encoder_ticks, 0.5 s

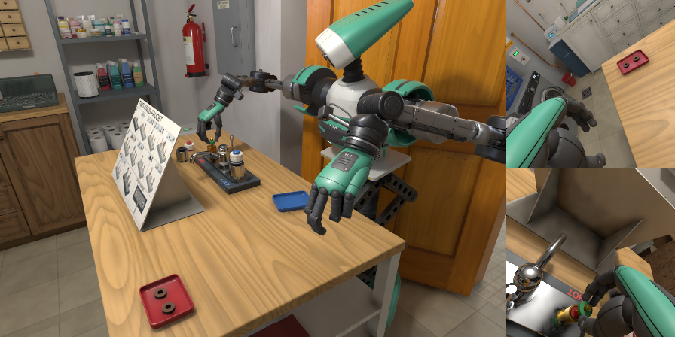R joints 94 81 -72 128 68 -75 52, 485 -278 102, 0 1 -100, 100 -6 0, 19, tips 15 29 125, 24 63 125, 6 63 125, -10 40 64, -22 39 59. L joints 120 81 -90 101 -103 76 -148, 545 428 171, 0 0 -100, -98 -21 0, 40, tips 14 -19 124, 24 -74 125, 7 -74 125, -10 -40 66, -21 -39 59. Torso joints 188. Base. Camera 904 801 519, -43 -79 -43, -87 49 -3
3122,2973,1227,3504,2819,1192,2639,19,15,29,125,24,63,125,6,63,125,-10,40,64,-22,39,59,3413,2970,1022,3195,875,2909,368,40,14,-19,124,24,-74,125,7,-74,125,-10,-40,66,-21,-39,59,188,0,0,2048

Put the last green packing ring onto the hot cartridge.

3104,2979,1217,3510,2798,1212,2647,4,15,32,124,24,61,125,6,63,125,-10,40,64,-21,39,59,3413,2970,1022,3195,875,2909,369,40,15,-19,124,24,-75,125,7,-74,125,-10,-41,65,-22,-40,59,188,0,0,2048
